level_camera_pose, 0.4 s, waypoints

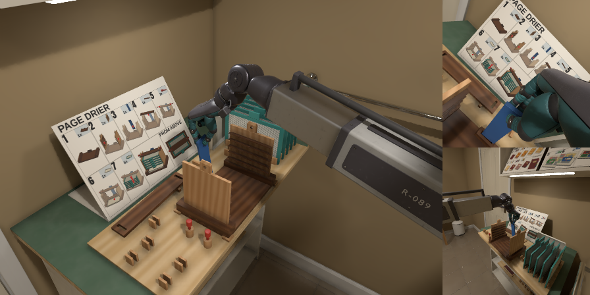R -46 493 739, -1 100 0, -91 -1 42, 4, tips 15 39 121, 23 59 122, 6 56 123, -8 28 65, -17 32 56. Base. Camera 695, 1 57 82, 100 -2 0
R488623435499600500409499542004t500500500i500500500m500500500r500500500l500500500 B500500500

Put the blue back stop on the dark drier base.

R488624435499600500409499542000t501510496i499496499m500493497r500500498l501500501
